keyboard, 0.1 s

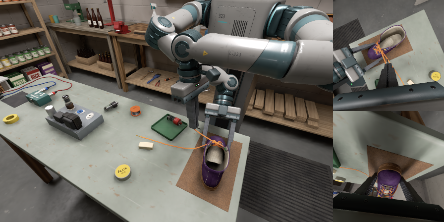R 181 500 401, -23 67 -71, 95 0 -31, 80. L 88 384 409, 13 98 -11, -69 1 -72, 2. Base. Camera 527, -1 62 78, 100 2 0

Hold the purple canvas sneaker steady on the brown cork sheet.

R> x10 L> a4 f4 w2 x2
